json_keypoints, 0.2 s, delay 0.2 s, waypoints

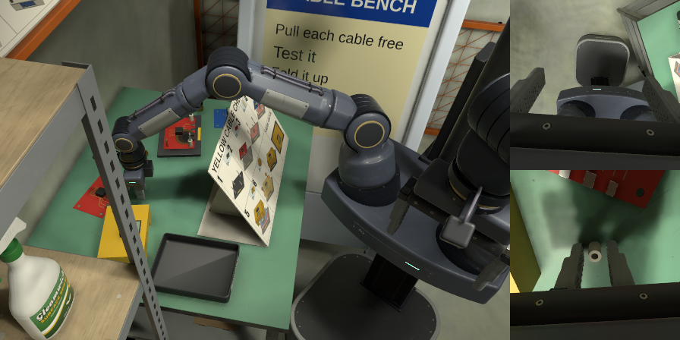R 428 -633 19, -1 0 -100, -70 -71 0, 25. L 437 90 510, 0 0 -100, 0 -100 0, 110. Base. Camera 828 98 987, -52 -42 -74, -66 75 4
{"right": {"points": [429.2, -633.5, 139.0, 444.4, -617.1, 18.9, 412.6, -649.6, 19.1]}, "left": {"points": [436.9, 90.3, 630.1, 436.7, 25.4, 510.0, 436.7, 155.4, 510.2]}, "base": [0.0, 0.0, 0.000]}

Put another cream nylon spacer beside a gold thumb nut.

{"right": {"points": [422.8, -636.9, 176.0, 439.2, -620.1, 56.0, 405.7, -654.1, 56.1]}, "left": {"points": [437.0, 90.2, 630.0, 436.9, 25.2, 510.0, 436.9, 155.2, 510.0]}, "base": [0.1, -0.8, 0.000]}
